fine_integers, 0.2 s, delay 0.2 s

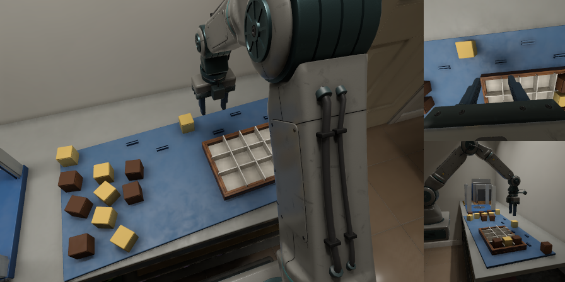R 605 -30 151, 0 -1 -100, 3 -100 1, 54. Base. Camera 130 134 696, 54 -18 -82, -31 -95 1
60475,-2980,15108,31355,496,-32,5431,0,0,0

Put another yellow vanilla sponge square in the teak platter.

65828,4091,11316,31376,511,22,5431,0,-1,-2
